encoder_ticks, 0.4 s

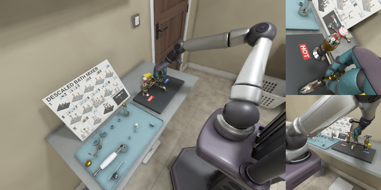R joints 76 56 76 99 -28 44 -47, 528 -114 938, 0 2 -100, 72 70 2, 4, tips 15 36 124, 23 55 125, 7 55 125, -11 42 57, -22 41 52. Torso joints 631. Base. Camera 121 470 1504, 50 -50 -71, -76 -65 -9
2918,2682,2910,3170,1726,2545,1515,4,15,36,124,23,55,125,7,55,125,-11,42,57,-22,41,52,631,0,0,2048

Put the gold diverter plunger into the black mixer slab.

2912,2692,2896,3176,1718,2528,1512,0,16,43,122,22,51,124,6,52,124,-11,42,57,-21,41,53,631,0,0,2048
